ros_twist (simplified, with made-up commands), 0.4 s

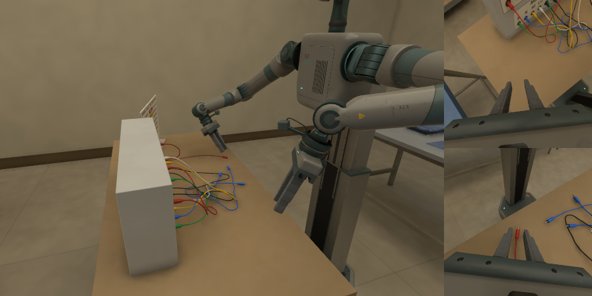R 380 -378 57, -43 39 -81, 68 74 0, 30. L 496 412 245, 29 -18 -94, -51 -86 0, 34. Base. Camera 826 902 646, -30 -87 -40, -95 32 1

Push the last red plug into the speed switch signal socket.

right_twist: {linear: {x: -0.007, y: 0.008, z: -0.073}, angular: {x: 0.00, y: 0.01, z: -0.05}}
right_gripper: {position: 0.030}
left_twist: {linear: {x: 0.000, y: 0.000, z: 0.000}, angular: {x: 0.00, y: 0.00, z: 0.00}}
left_gripper: {position: 0.034}
cmd_vel: {linear: {x: 0.000, y: 0.000}, angular: {z: 0.000}}
